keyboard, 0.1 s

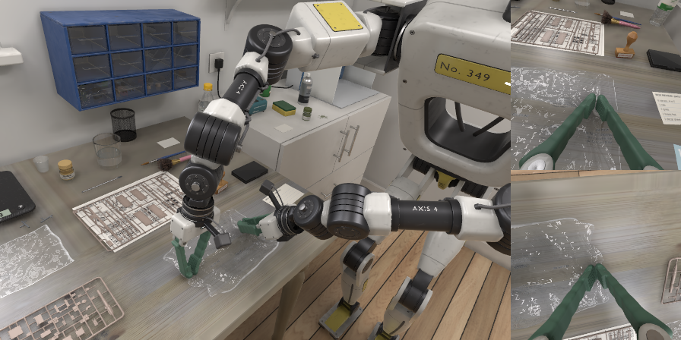R -77 616 499, -8 99 -9, -64 -12 -76, 0. L 46 603 645, -55 65 53, 69 0 72, 1. Camera 630, 7 55 83, 99 -12 0

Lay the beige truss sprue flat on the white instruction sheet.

R> a7 s2 L> a3 s2 x1
